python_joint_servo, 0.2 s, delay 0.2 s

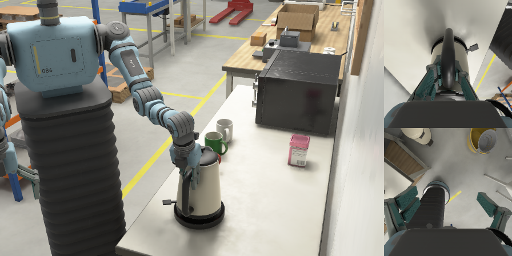R joints 70 0 45 0 -115 0, 554 -210 326, 0 0 -100, 0 -100 0, 120. L joints 53 5 49 -9 -110 -53, 494 300 199, -16 18 -97, -73 -69 -1, 22. Torso joints 487. Camera 1450 -114 930, -81 36 -46, 41 91 -1
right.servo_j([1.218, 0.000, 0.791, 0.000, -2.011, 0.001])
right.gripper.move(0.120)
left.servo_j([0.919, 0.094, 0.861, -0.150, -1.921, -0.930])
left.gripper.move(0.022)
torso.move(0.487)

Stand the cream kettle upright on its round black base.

right.servo_j([1.209, 0.002, 0.815, 0.002, -2.023, -0.001])
left.servo_j([0.944, 0.066, 0.787, -0.219, -1.907, -0.920])
left.gripper.move(0.000)
